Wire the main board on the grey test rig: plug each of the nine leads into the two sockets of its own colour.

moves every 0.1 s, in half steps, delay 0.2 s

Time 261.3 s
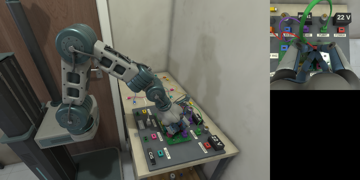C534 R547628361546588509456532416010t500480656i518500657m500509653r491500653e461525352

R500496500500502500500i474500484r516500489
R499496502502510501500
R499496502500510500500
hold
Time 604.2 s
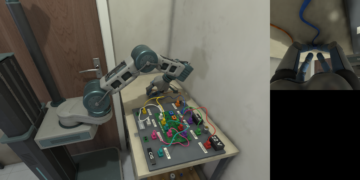C534 R524633438449582526416460463021t500480656i521500656m500519656r481500657e510554390

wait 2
R500506500
R500504500
hold
R500502500
R500498500
R500496500
R500492500
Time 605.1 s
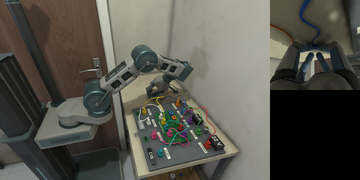C534 R524633438449582526416459463021t500479657i521500656m500519656r482500656e510553390

R500486500t500502500i497500499e498486508
R500484500e497484510
R500482500e497486510
R500482500e498490508
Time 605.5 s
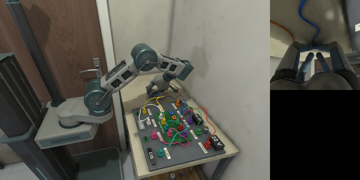C534 R524630438449582526416459463021t500479657i522500657m500519656r482500656e510551391

R498488499
R498496499
hold
hold
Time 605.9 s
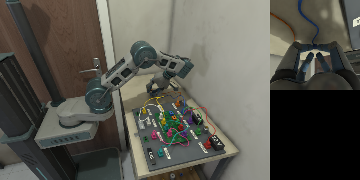C534 R524628438449582526416459463021t500479657i522500657m500519656r482500656e509550392

hold
R503488497483522495500
R506476493466542488500
R503468490463552485500
R505470491465554484500
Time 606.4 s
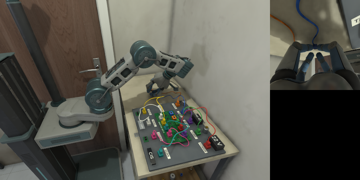C534 R525627437453585524412459475021t500479657i522500657m500519656r482500656e504544391

R507470489466556482500
R507470489468556481500
R509470490472558480500
R510472488475558479500
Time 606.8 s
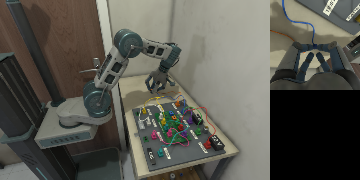C534 R526621435472595516407469521021t500479657i522500657m500518656r482500656e489533389

R510474488480558476500
R508476488483558470500
R510484486491556466500
R508494486496552462500
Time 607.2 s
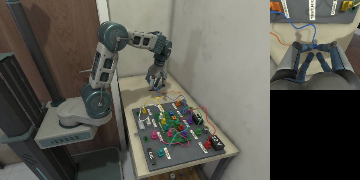C534 R529616432494599508422490562021t500479657i522500657m500518656r482500656e475527387

R509504484503546459500
R508508486507540458500
R506512485510536457500
R506514485514532456500
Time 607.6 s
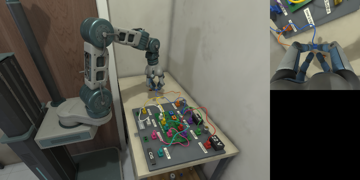C534 R532615428527596505453508588021t500479657i522500657m500518656r482500656e464524382

R504516485516530457500
R504516485520530458500
R507520483523536463500
R512522478525544470500e515506527
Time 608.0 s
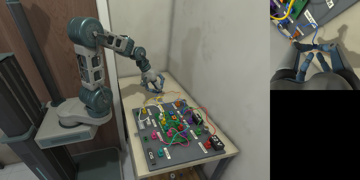C534 R533618425553585507475508596021t500479657i522500657m500518656r482500656e458523379

R519526476523552486500e529514539
R522530473520560501500e531518544
R522532473519562507500
R521532475515558506500
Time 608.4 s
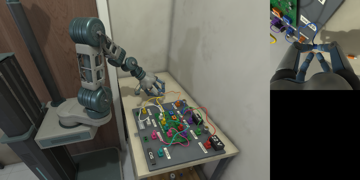C534 R537622420567574499508494599021t500479657i522500657m500518656r482500656e462525386

R513530483510538503500
R504526493
R500520500
R500516500t500503499m500499500r501500500
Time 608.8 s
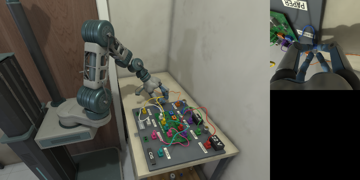C534 R541629416562577484542486590021t500479657i522500657m500518656r482500656e467528394

R500510500
hold
Ri500500501
R499504504
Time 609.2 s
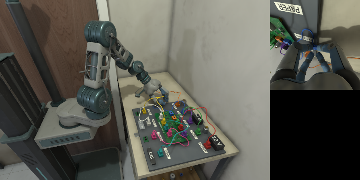C534 R541631416562577484542486590020t500478658i520500656m500518656r483500656e468528395

hold
R499506504501496496500t500502499
R496512505503494488500t500500499i500500499
R495514505503492480500t500499500m500501500r499500500
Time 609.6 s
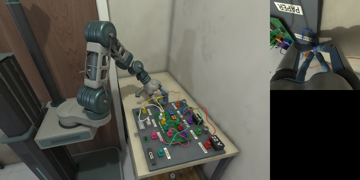C534 R540631416562577484541486590020t500478658i520500656m500518656r483500656e468528395

R492516506504490476500i501500500e492520521
R494518507503490480500t500501500e495520519
R496522505505494489500e495520517
R498522506503496497500t500502499e499516510
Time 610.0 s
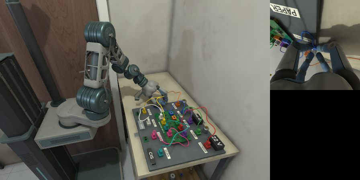C534 R540631416574567489534478592022t500477657i520500655m500518656r482500656e466531399

R498518506t500503499i498500500m500497499r503500499e500508500
R500512506e500502494
R500504506e495504486
R498496506
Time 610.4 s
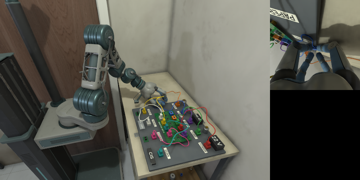C534 R540632416577563490531476592020t500478656i520500656m500518656r483500655e465532399

R500486500
R500478500502500501500t500502499r499500500
R501476498t500501500i498500499m500501501r499500501
R501482498
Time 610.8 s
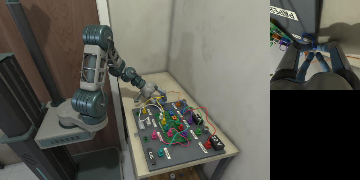C534 R540630417576565491531476592018t500478657i521500657m500516655r485500655e464531395

hold
hold
Rt500503499i496500499m500499500r501500500
hold
